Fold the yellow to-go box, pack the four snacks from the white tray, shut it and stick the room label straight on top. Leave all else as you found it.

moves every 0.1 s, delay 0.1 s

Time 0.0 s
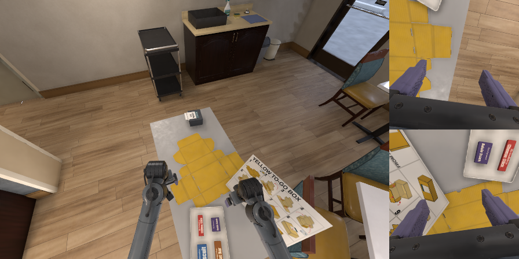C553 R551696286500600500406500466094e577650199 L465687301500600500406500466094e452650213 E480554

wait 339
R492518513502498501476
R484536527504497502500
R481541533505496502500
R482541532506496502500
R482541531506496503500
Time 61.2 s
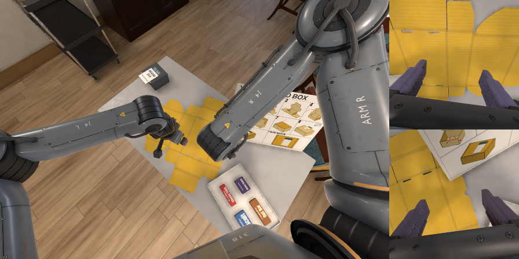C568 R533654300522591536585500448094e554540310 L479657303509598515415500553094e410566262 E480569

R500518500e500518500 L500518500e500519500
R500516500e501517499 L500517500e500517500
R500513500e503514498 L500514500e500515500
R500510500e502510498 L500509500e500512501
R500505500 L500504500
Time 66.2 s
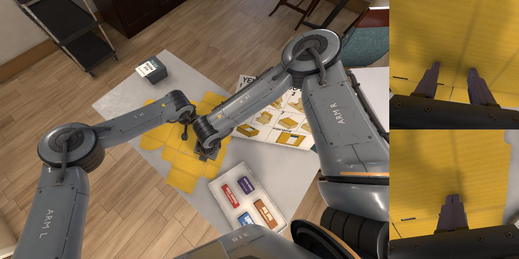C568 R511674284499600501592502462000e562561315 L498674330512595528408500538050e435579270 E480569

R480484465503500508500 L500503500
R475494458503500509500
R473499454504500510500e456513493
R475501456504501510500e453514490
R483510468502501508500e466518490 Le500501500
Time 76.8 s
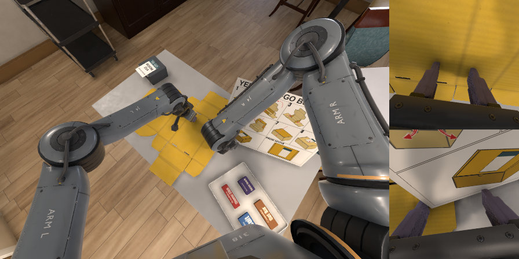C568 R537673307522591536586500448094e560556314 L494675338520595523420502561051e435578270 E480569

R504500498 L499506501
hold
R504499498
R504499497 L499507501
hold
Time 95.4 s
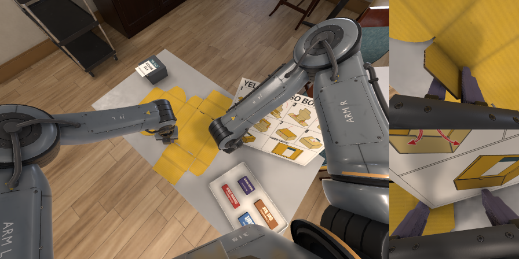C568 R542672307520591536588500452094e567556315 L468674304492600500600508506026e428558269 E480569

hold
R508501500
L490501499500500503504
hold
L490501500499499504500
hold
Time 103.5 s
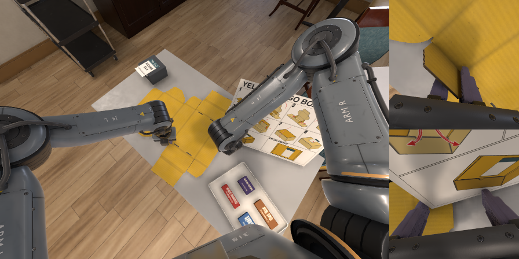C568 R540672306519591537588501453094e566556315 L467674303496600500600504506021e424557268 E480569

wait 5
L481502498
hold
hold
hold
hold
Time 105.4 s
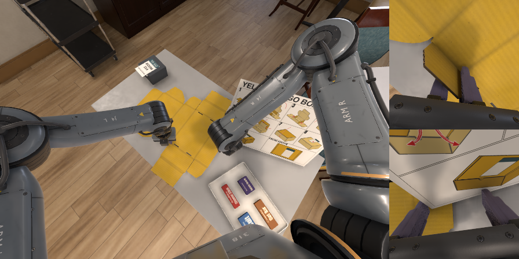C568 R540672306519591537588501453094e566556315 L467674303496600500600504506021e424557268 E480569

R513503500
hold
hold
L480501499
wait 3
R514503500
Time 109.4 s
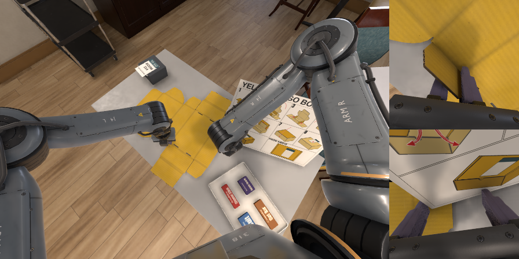C568 R540672305518591537588501453094e566556315 L466674302496600500600504506022e423557268 E480569

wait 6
R513503500
hold
L480501499
hold
L480502499
L480502499
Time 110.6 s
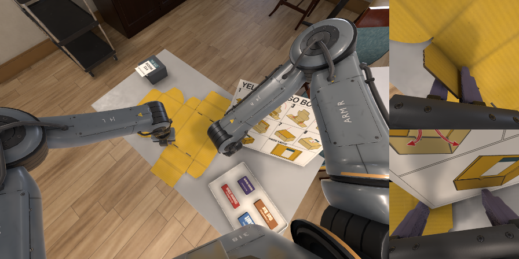C568 R540672305518591537588501453094e565556315 L466674302496600500600504506022e423557268 E480569

hold
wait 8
L480502498
hold
hold
hold
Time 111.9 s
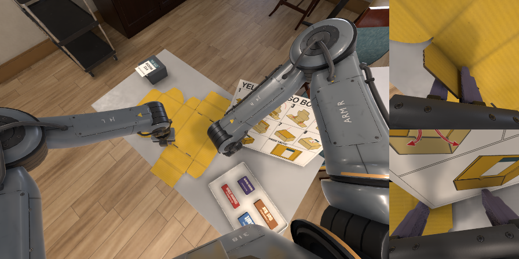C568 R540672305518591537588501453094e565556315 L466674302496600500600504506022e423557267 E480569

R514503500
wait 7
L480502499
hold
hold
hold
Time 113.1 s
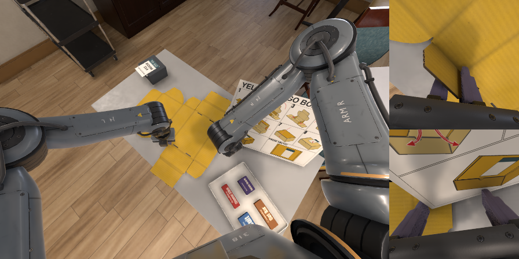C568 R540672305518591537588501453094e565556315 L466674302496600500600504506022e423557267 E480569

hold
R514503500
L480502498
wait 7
R514503500
hold
hold
hold
L480502499
hold
hold
hold
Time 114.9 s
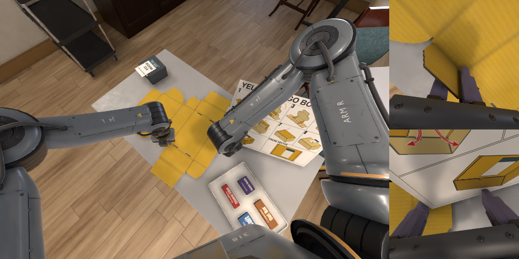C568 R540672305518591537588501453094e565556315 L466674302496600500600504506022e423557267 E480569

L480502498
hold
hold
R513504500
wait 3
L480501499
hold
hold
L480502498
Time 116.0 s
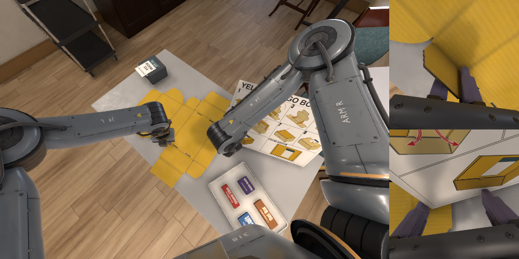C568 R540672305518591537588501453094e565557315 L465674302496600500600504506022e423557267 E480569

R514503500
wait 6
R514503500
hold
R513503500500502498500
hold
L480502499
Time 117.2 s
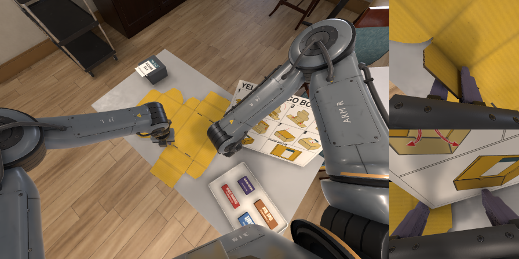C568 R539672304518591536588501453094e565556315 L465674302496600500600504506021e422557267 E480569

hold
hold
hold
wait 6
L480501498
hold
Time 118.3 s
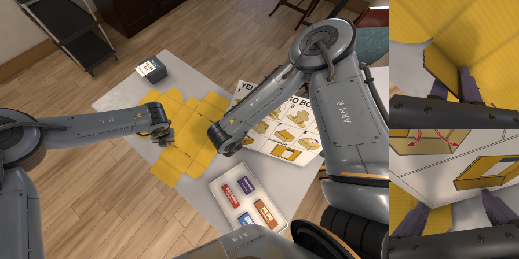C568 R539672304518591536588501453094e565556315 L465674302496600500600504506022e422557267 E480569

hold
L480502499
hold
hold
R514503500
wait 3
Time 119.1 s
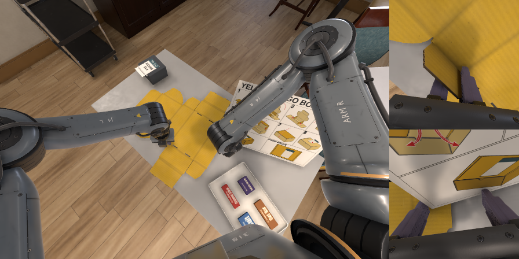C568 R539672304518591536589501453094e565556315 L465674302496600500600504506022e422557267 E480569

hold
hold
hold
R514503500501502498500
hold
L480502498
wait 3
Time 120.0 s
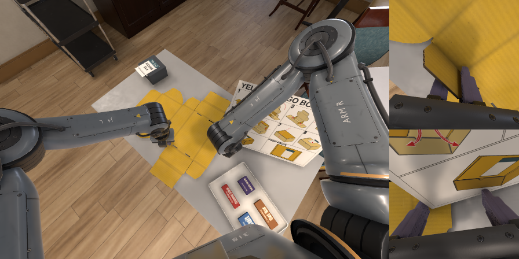C568 R539672304518591537589501454094e565556315 L465674301496600500600504506022e422557267 E480569

hold
hold
hold
hold
hold
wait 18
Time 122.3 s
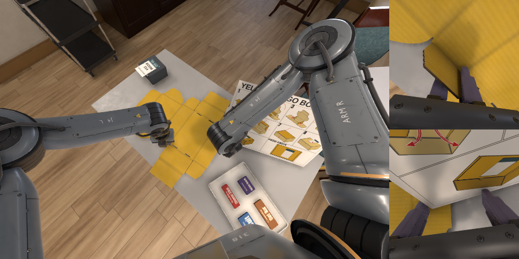C568 R539672304518591537589501454094e565556315 L465674301496600500600504506021e422557267 E480569

hold
hold
hold
hold
hold
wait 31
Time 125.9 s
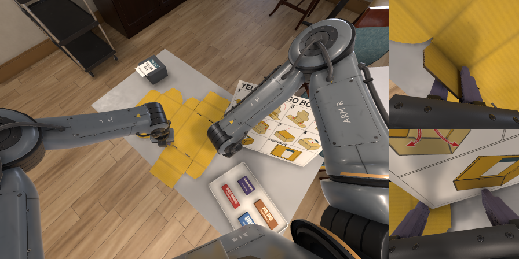C568 R539672304518591537589502454094e565556315 L465674301495600500600504506021e422557267 E480569

hold
hold
hold
hold
hold
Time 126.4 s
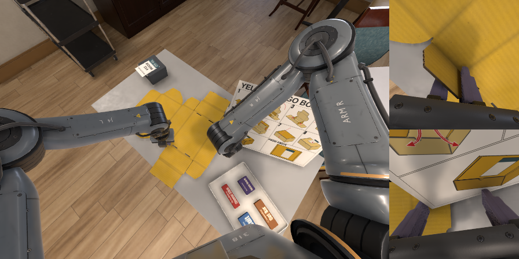C568 R539672304518591537589502454094e565556315 L465674301495600500600505506022e422557267 E480569

hold
hold
hold
hold
hold
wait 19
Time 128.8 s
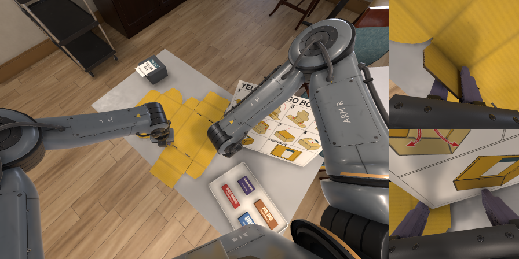C568 R539672304518591537589502453094e565556315 L465674301495600500600505506021e422557267 E480569

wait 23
L481502499
hold
hold
hold
R513503500
hold
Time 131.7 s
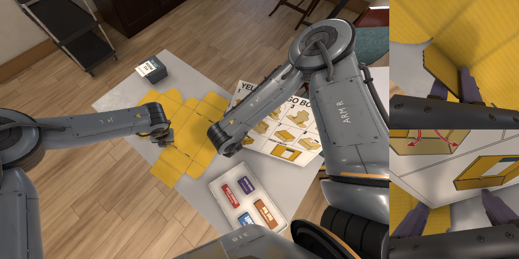C568 R539672304518591537588502453094e565557315 L465674301495600500600505506021e422557267 E480569

hold
hold
L481501499
hold
hold
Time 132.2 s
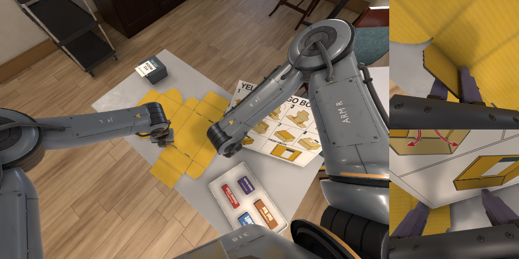C568 R539672304518591537588502453094e564557315 L465674301495600500600505506021e422557267 E480569

hold
hold
hold
hold
hold
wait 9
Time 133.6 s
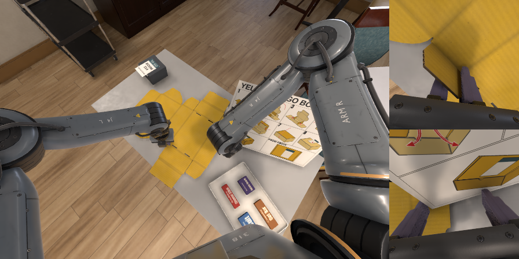C568 R539672304518591537588502453094e564557315 L464674301495600500600505506021e422557267 E480569

hold
hold
hold
hold
hold
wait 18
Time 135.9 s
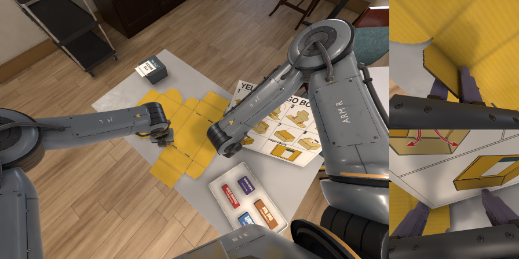C568 R539672304518591537588502453094e564557315 L464674301495600500600505506021e422557267 E480569

hold
hold
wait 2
L481502499
hold
hold
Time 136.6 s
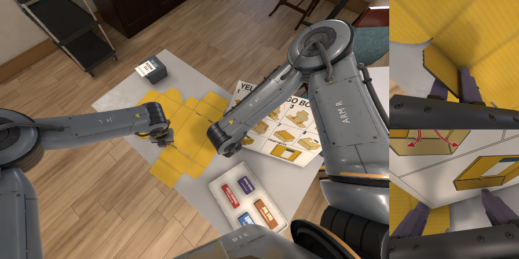C568 R539672304518592536589501454094e565557315 L464674301496600500600504506021e422557267 E480569

hold
hold
hold
hold
hold
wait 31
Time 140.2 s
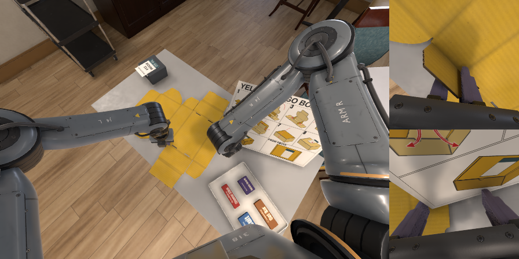C568 R539672304518592536589501454094e565557315 L464674301496600500600504506021e422557267 E480569

hold
hold
hold
hold
hold
hold
hold
hold
hold
hold
hold
hold
L481502499
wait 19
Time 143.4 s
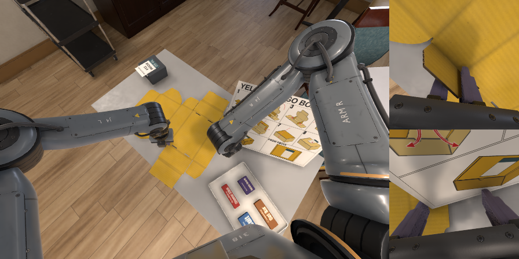C568 R539672304518592536589501454094e565557315 L464674301496600500600504506022e421557267 E480569

hold
L481502499
R513503501
hold
hold
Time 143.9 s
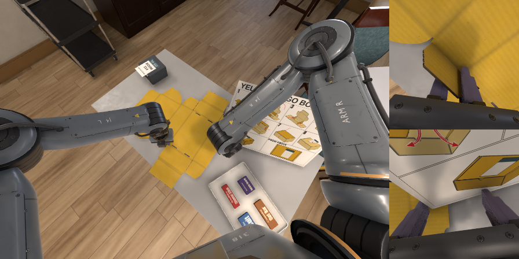C568 R539672304518591537589501454094e565557315 L464674301496600500600504506022e421557267 E480569

L481502499
hold
hold
hold
hold
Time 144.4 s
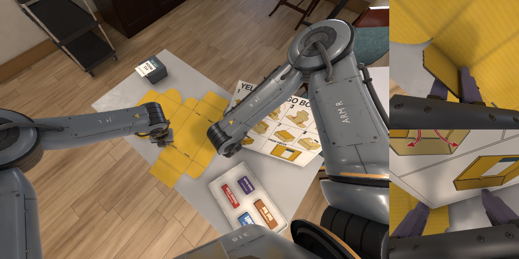C568 R539672304518591537589501453094e564557315 L464674301496600500600504506022e421557267 E480569

L481502499
hold
hold
hold
hold
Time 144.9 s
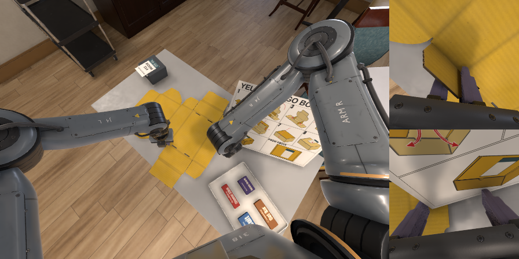C568 R539672304518591537589501453094e564557315 L464674301496600500600504506022e421557267 E480569

hold
hold
L481502499
hold
hold
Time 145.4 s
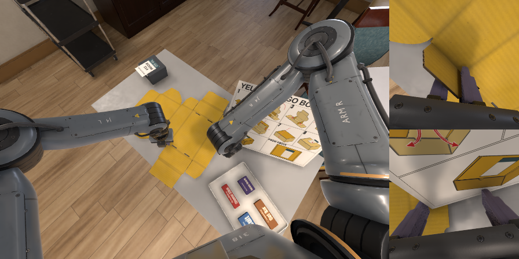C568 R539672304518591537589502453094e564557315 L464674301496600500600504506022e421557267 E480569

hold
hold
hold
hold
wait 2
L481502499
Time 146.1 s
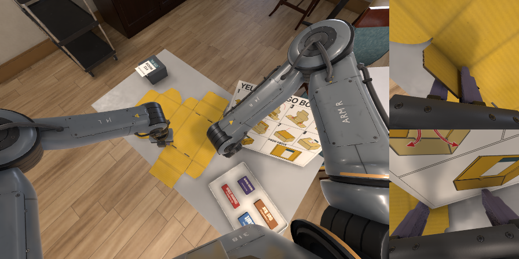C568 R539672304518591537588502453094e564557315 L464674301495600500600504506022e421557267 E480569

hold
hold
hold
hold
hold
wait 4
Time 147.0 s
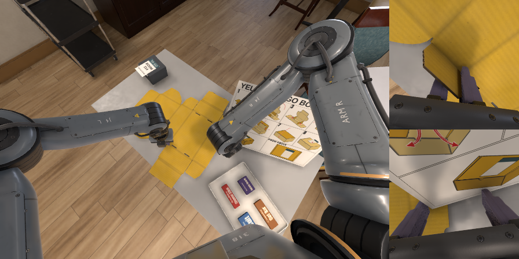C568 R539672304518591537588502453094e564557315 L464674301496600500600504506022e421557267 E480569

L481502499
hold
hold
hold
hold
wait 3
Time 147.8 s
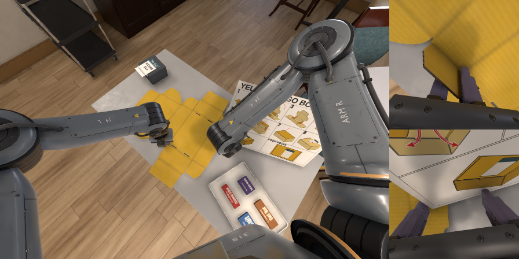C568 R539672304518591537588502453094e564557315 L464674301496600500600504506022e421557267 E480569

hold
hold
hold
hold
L481502499
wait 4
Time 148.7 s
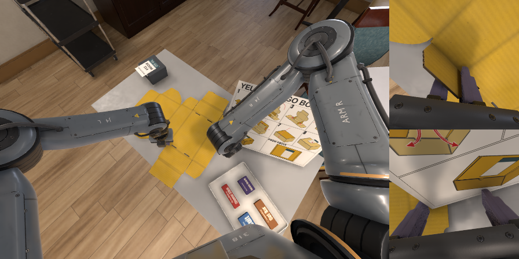C568 R539672304518591537588502453094e564557315 L464674301496600500600504506022e421557267 E480569

hold
hold
hold
hold
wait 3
L481502499
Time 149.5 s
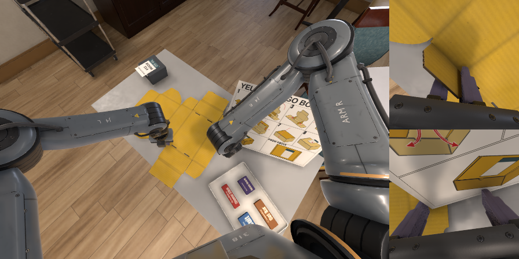C568 R539672304518591537588502453094e565557315 L464674301496600500600504506022e421557267 E480569

hold
hold
hold
hold
hold
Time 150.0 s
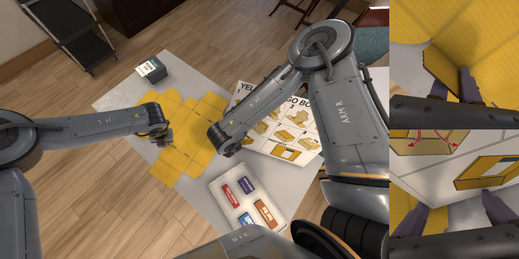C568 R539672304518591537588502453094e565557315 L464674301496600500600504506022e421557267 E480569

hold
hold
hold
hold
hold
hold
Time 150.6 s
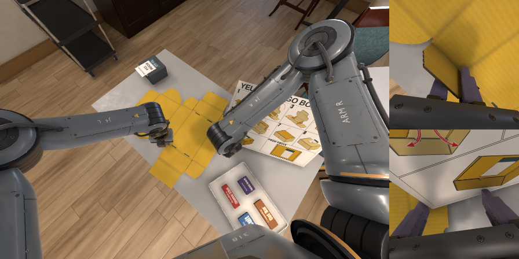C568 R539672304518591537588502453094e565557315 L464674301496600500600504506022e421557267 E480569

hold
L481502499
hold
hold
hold
hold
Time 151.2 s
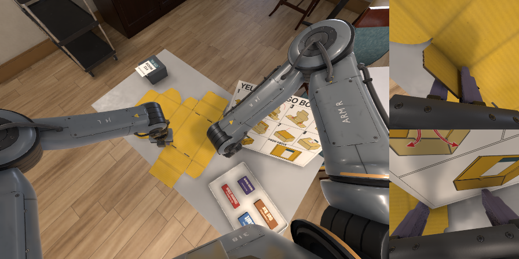C568 R539672304518591537588502453094e565557315 L464674301496600500600504506022e421557267 E480569

hold
hold
hold
hold
hold
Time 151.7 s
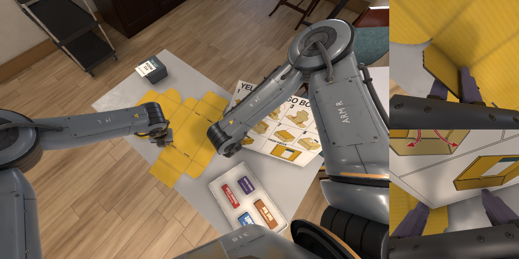C568 R539672304518591537588502453094e565557315 L464674301496600500600504506022e421557267 E480569

hold
hold
L481502499
hold
hold
hold
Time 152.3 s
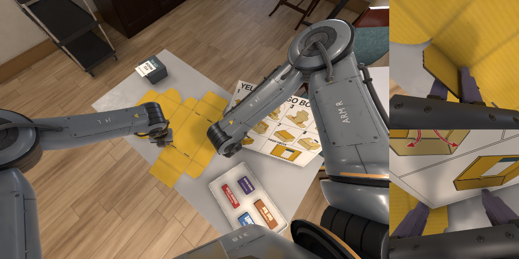C568 R539672304518591537588502453094e565557315 L464674301496600500600504506022e421557267 E480569

hold
hold
hold
hold
hold
hold
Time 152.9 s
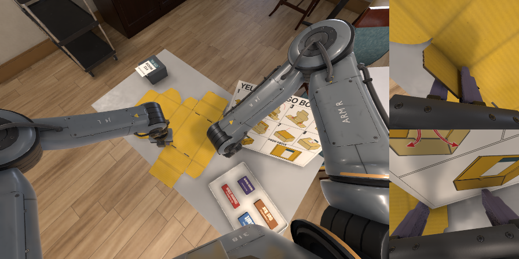C568 R539672304518591537588502453094e565557315 L463674301496600500600504506022e421557267 E480569

hold
hold
hold
hold
hold
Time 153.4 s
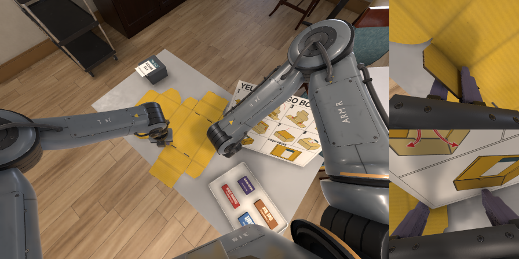C568 R539672304518591537588502453094e564557315 L463674301496600500600504506022e421557267 E480569

L481502498
hold
L481502499
hold
hold
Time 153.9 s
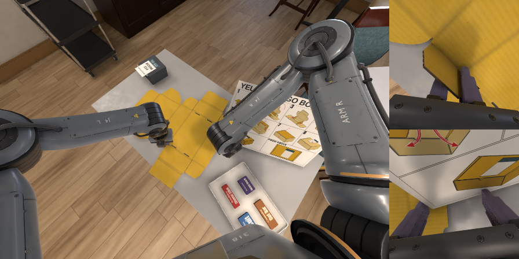C568 R539672304518591537588502453094e565557315 L463674301496600500600504506022e421557267 E480569

hold
hold
hold
hold
hold
hold
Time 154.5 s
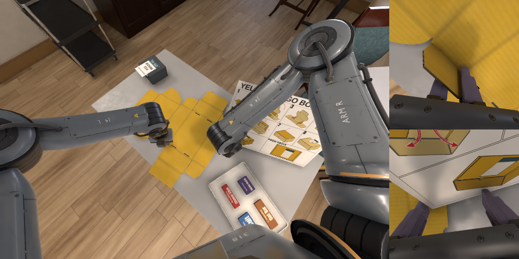C568 R539672304518591537588502453094e565557315 L463674301496600500600504506022e421557267 E480569

hold
hold
hold
hold
hold
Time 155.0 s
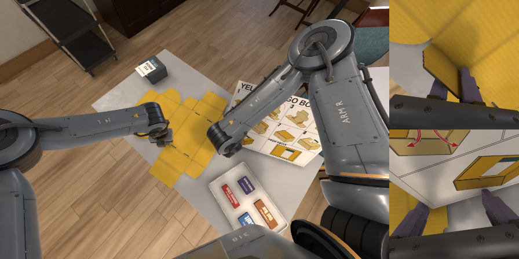C568 R539672304518591537588502453094e565557315 L463674301496600500600504506022e421557267 E480569

hold
hold
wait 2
L481502499
hold
hold
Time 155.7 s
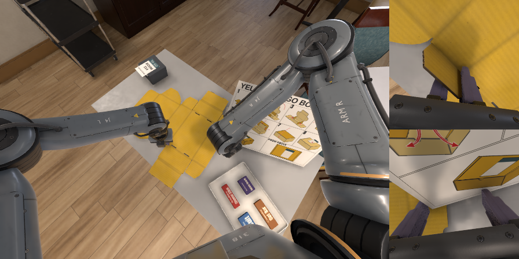C568 R539672304518591537588502453094e565557315 L463674301496600500600504506022e421557267 E480569

hold
hold
hold
hold
hold
hold
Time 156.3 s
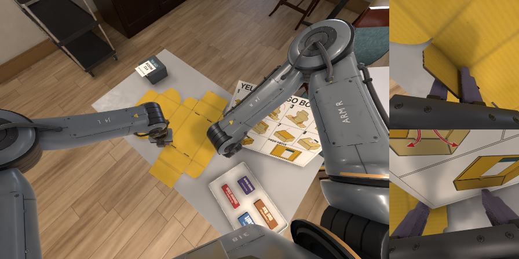C568 R539672304518591537588502453094e565557315 L463674301496600500600504506022e421557267 E480569

hold
hold
hold
hold
hold
hold
